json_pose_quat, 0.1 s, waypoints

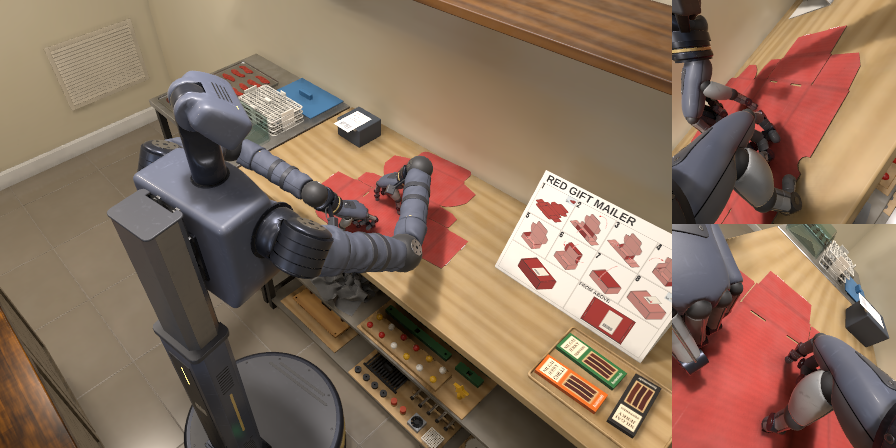R 606 -60 817, 2 0 -100, 13 99 1, 54, tips 12 -1 125, 13 93 126, 6 44 66, -10 42 58, -22 41 53. L 461 -57 802, 8 -5 -100, -83 55 -9, 29, tips 16 -16 107, 16 -78 107, 6 -43 75, -10 -40 67, -21 -39 60. Base. Camera -437 -774 1975, 53 48 -70, 63 -77 -5
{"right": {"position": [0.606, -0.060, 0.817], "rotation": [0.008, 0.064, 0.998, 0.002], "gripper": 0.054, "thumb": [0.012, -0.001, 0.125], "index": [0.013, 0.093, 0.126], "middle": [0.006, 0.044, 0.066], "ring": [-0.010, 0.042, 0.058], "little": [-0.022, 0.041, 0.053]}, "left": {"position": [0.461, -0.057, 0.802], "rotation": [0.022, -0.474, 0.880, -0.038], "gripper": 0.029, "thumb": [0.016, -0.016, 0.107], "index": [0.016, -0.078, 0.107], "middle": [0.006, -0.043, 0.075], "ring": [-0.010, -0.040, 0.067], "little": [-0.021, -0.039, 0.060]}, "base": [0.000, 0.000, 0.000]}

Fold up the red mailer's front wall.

{"right": {"position": [0.604, -0.062, 0.803], "rotation": [-0.002, 0.064, 0.998, -0.001], "gripper": 0.040, "thumb": [0.015, 0.002, 0.125], "index": [0.015, 0.091, 0.127], "middle": [0.006, 0.044, 0.065], "ring": [-0.010, 0.043, 0.057], "little": [-0.021, 0.042, 0.052]}, "left": {"position": [0.448, -0.057, 0.804], "rotation": [0.021, -0.473, 0.880, -0.039]}, "base": [0.000, 0.000, -0.001]}
